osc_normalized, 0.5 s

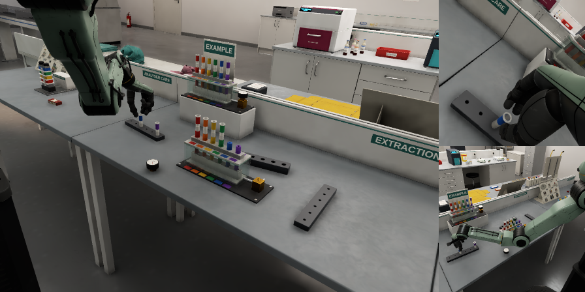R 517 573 87, 0 0 -100, 98 21 0, 26, tips 20 33 148, 31 78 150, 8 79 150, -14 48 80. Base. Camera -93 -591 587, 61 65 -45, 74 -66 5

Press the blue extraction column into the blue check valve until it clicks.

[-0.001, 0.002, -0.100, 0.000, 0.000, 0.000, 0.77, 0.002, 0.034, 0.007, 0.000, -0.055, 0.000, 0.000, -0.059, 0.002, 0.000, 0.000, 0.000, 0.000, 0.000, 0.000]
